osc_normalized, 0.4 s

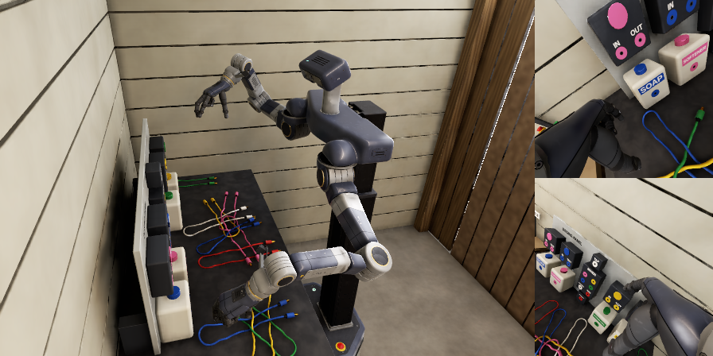R 425 -228 473, 16 23 -96, 94 27 22, 96, tips 15 -12 123, 24 105 124, 6 106 125, -10 40 67, -21 39 59. L 473 479 148, 2 -13 -99, -100 6 -3, 48, tips 15 -3 125, 16 -89 125, 6 -44 74, -10 -40 65, -21 -39 59. Base. Camera 567 1184 1014, -22 -83 -51, -97 24 2

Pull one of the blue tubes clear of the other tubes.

[0.000, 0.000, 0.000, 0.000, 0.000, 0.000, -1.00, 0.000, 0.000, 0.000, 0.000, 0.000, 0.000, 0.000, 0.000, 0.000, 0.000, 0.000, 0.000, 0.000, 0.000, 0.000, 0.348, 0.135, 0.093, 0.058, 0.023, 0.431, 0.35, 0.002, -0.075, -0.105, 0.000, 0.056, -0.086, 0.000, 0.000, 0.000, 0.000, 0.000, 0.007, 0.000, 0.000, 0.000, 0.000, 0.000, 0.000]
